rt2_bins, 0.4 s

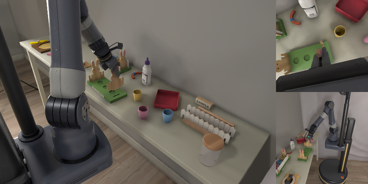R 397 263 989, 46 2 -89, 5 -100 0, 4. Base. Camera -64 -529 1501, 50 66 -56, 81 -59 2

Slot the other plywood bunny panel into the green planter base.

0 129 128 105 128 128 128 255 128 128 128
